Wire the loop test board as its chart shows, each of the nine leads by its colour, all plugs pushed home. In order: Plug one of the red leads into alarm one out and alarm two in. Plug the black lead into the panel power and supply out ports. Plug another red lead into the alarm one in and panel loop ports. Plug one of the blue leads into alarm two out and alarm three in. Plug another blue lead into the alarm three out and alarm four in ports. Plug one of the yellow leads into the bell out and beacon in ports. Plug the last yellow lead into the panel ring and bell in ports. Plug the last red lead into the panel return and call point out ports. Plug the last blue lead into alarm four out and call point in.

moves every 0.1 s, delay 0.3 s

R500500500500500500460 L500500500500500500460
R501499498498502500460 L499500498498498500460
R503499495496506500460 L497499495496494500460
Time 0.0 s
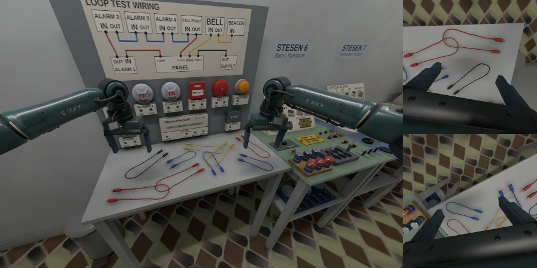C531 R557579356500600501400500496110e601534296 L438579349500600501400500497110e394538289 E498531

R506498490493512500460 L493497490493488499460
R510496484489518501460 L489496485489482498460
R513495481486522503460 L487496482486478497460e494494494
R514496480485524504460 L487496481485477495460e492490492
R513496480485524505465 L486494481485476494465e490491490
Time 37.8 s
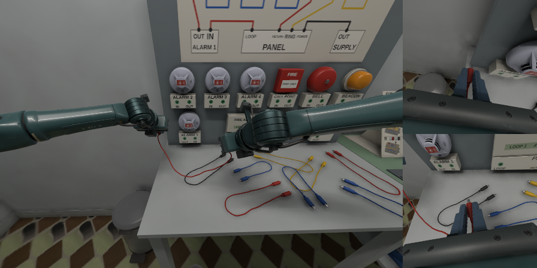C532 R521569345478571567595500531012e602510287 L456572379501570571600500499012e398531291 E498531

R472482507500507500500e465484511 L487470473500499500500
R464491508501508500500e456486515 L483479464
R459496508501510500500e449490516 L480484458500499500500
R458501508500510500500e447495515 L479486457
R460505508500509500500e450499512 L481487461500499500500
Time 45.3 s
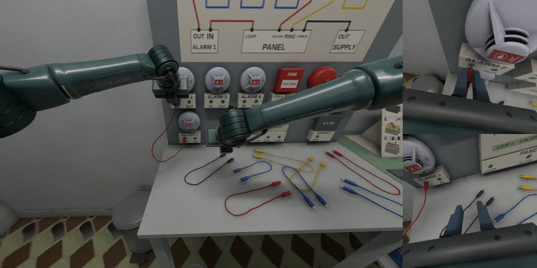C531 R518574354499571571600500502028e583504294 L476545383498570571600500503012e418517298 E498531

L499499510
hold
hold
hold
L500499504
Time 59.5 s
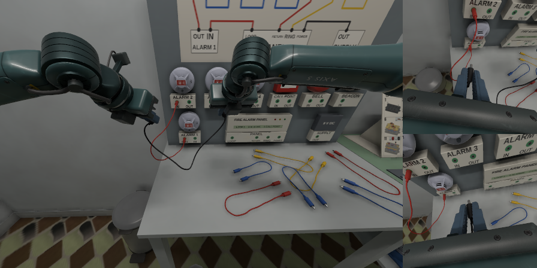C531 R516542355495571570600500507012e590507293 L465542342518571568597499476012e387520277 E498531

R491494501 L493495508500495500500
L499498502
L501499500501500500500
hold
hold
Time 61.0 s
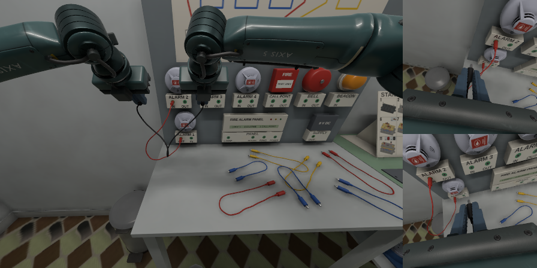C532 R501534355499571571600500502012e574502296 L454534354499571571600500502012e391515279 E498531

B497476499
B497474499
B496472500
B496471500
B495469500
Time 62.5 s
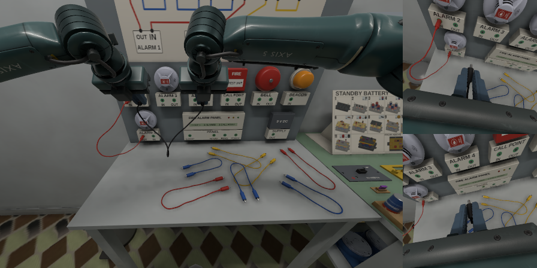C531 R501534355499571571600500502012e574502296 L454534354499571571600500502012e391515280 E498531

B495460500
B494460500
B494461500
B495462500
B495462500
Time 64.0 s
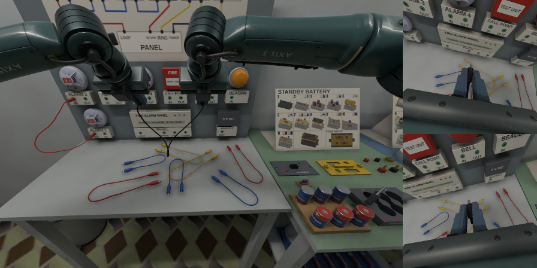C532 R501534355498571571600500502012e574502296 L454534354499571571600500502012e391515279 E498531

B497476500
B498478500
B498481500
B497484500
B498486500
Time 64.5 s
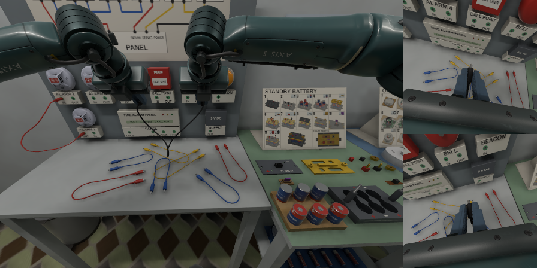C531 R501534355498570571600500502012e574502296 L454534354499570571600500502012e391515280 E498531

B498488500
B499490500
B499492500
B499495500
hold
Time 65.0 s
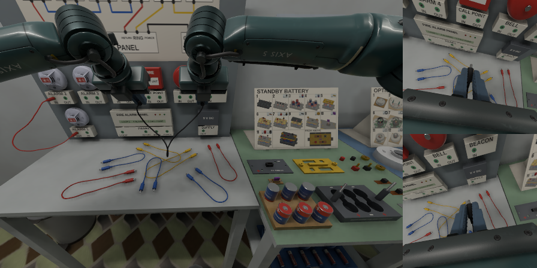C532 R501534355498571571600500502012e574502296 L454534354499571571600500502012e391515279 E498531

hold
hold
hold
hold
R500501499 L500501499
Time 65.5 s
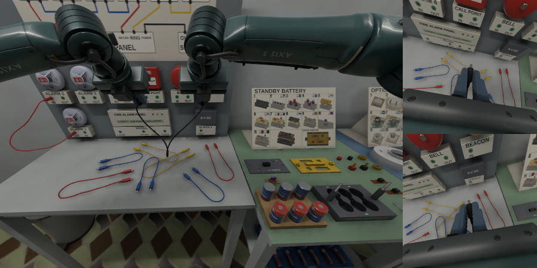C531 R501534355498571571600500502012e574502296 L454534354499571571600500502012e391515280 E498531

R503504495 L498505495
R506510490 L495510489
R507519484 L495518483
R506527481 L496527481
R501532488 L501533490
R496536500500499500500 L506536502499499501500
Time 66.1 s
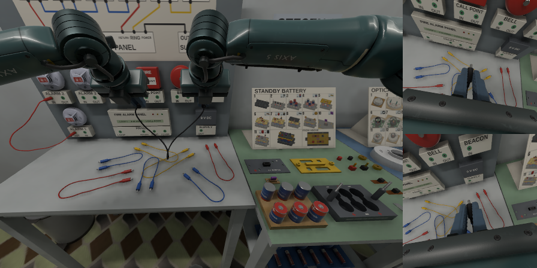C532 R502536353498570571600500502012e576502296 L453536351499570571600500502012e389516278 E498531

R494538514 L507537517
R495536525 L504536529e508512514
R497534531 L500535535e509513514
R498532533 L499533537e509515514
R499532535 L499533538e511517515
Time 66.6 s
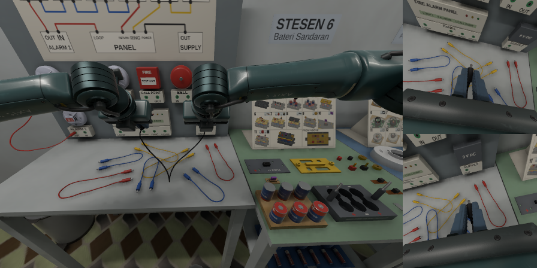C531 R502554350498570571600500503012e577509299 L454554350497571570600501503012e388523280 E498531

R499532534 L499532538e513516515
R499532533 L499532538e516515516
R500530534 L498531538
R500527533e486518507 L498527536
R499523531e485517506 L499523534
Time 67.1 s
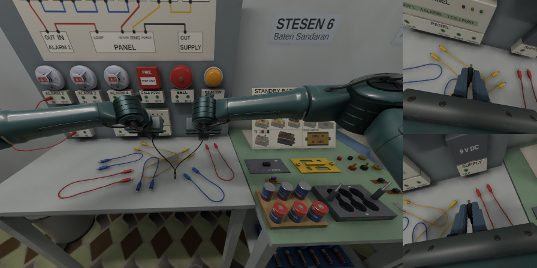C532 R501572368498571571600500503012e572521305 L454573370498571570600500503012e394531288 E498531

R499517528e485515505 L499517530
R499513525 L499513525
R499508519 L499508518
R499505512 L499504512
L499501506
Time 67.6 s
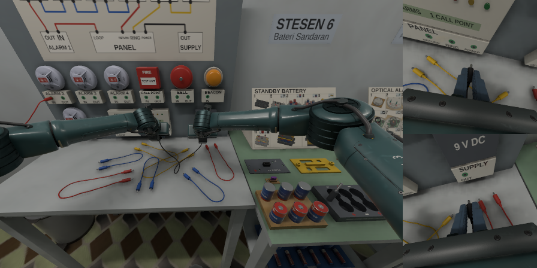C532 R501587386498571571600500503012e565532309 L454587389498571570600500503012e404539296 E498531

R500500501 L500500502
hold
hold
L500500500
hold
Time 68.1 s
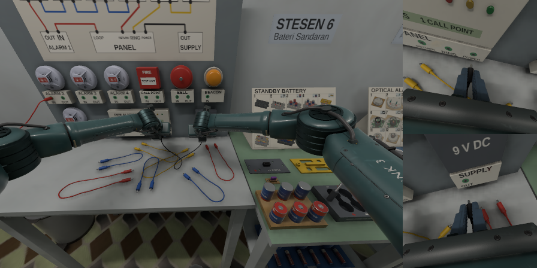C531 R501590392498570571600500503012e561535310 L454590395498571570600500503012e408541298 E498531

hold
R499499501
hold
R499500500
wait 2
L500500505
L500500510
L500501511
L500500511
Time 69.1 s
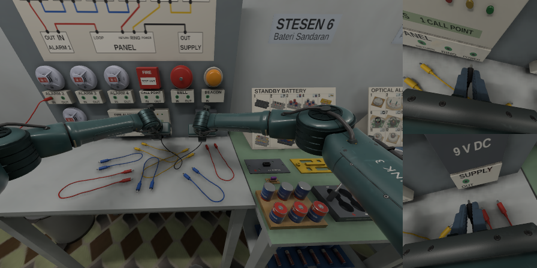C531 R501589392498570571600500503012e561535310 L454590395498571570600500503012e408541298 E498531

L500500511
L500500510
L500500508
L500499509
L500499511
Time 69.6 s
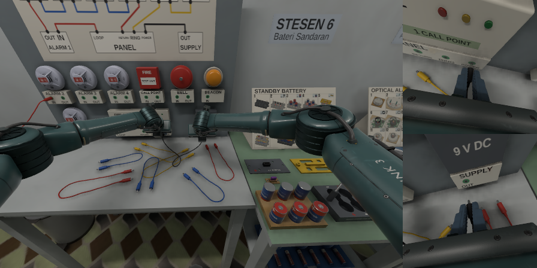C531 R501589392498570571600500503012e561535310 L454590401498571570600500503012e412542300 E498531

L499499511
L500499508
hold
L500499507
hold
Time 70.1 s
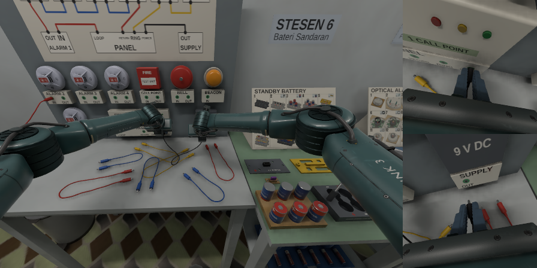C531 R501589392498570571600500503012e561535310 L454590404498572569600500503012e416543302 E498531

hold
L500499504
L500499501503501500517
hold
L500501500
hold
R500500501 L500499499
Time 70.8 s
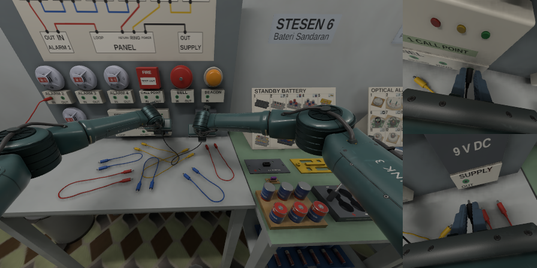C532 R501589392498570571600500503012e561535310 L454590403498571571600500502021e415543301 E498531

R500500503 L500495495
R500500506 L500491490
R500500509 L499485482
R500500511 L498480473
R499500510 L496478464e472482484
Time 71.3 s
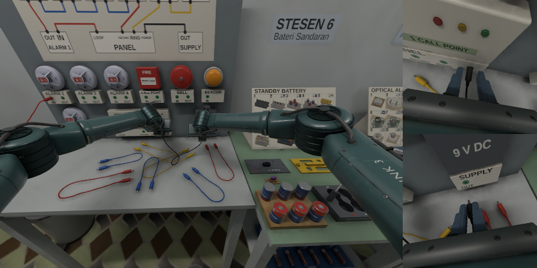C532 R501589393498570571600500503012e561535310 L454589402498570571600500502029e414542301 E498531

R499500508 L492481458
R500500505 L489483455
L488486456
L490489466
L493493478
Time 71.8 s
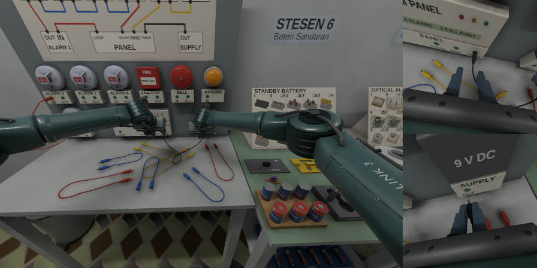C531 R501589398498570571600500503012e557537310 L451578384498570571600500502029e400535293 E498531

L497497489
hold
hold
hold
hold
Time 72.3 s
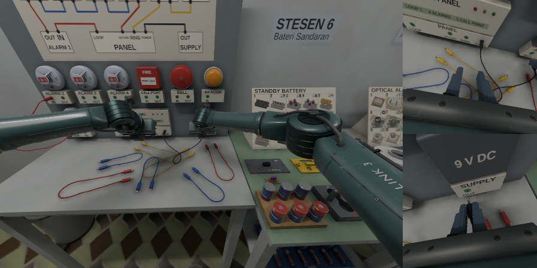C531 R500589398498570571600500503012e557537310 L447574370498570571600500502029e389533284 E498531

R500500505
R500501509
R499502511
R500501512
R499500511
R500500509
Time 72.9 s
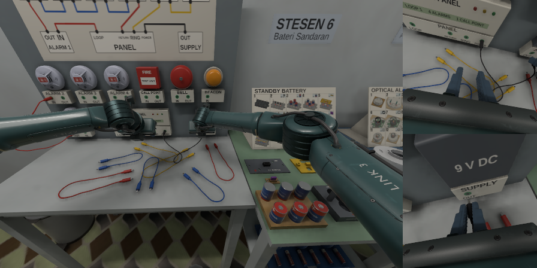C531 R501590401498571571600500503012e555538310 L447574370498570571600500502029e389533284 E498531

R500501509
R500501510
R500501511
R500501511 L500501501
R500501509
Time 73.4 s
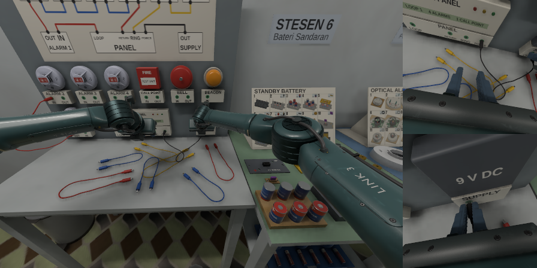C531 R500590406498571570600500503012e550541310 L447574371498570571600501502029e389533285 E498531

hold
hold
R500500505
R500500502502500500516
R500500501
hold
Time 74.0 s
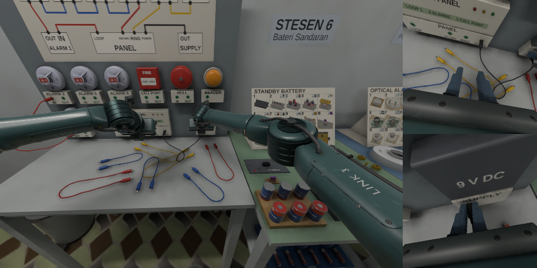C531 R500590407498571570600500503012e547542310 L447574371498570571600501502029e389533285 E498531

hold
R496500501
R497497498
R498492492
R502486484
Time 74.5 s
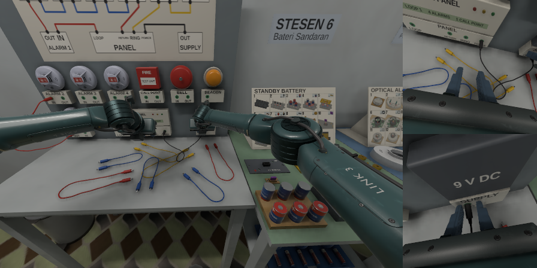C531 R501590406499571571600499502027e549541310 L447574370498570571600501502029e389533284 E498531

R505483478 L501500499
R513483474500499500500 L507502498
R522485472500498500500 L516503497500501500500
R532489470499498500500e548480490 L530505496500502500500e514497512
R537493469499497500500e551483486 L540507496499503500500e521497517
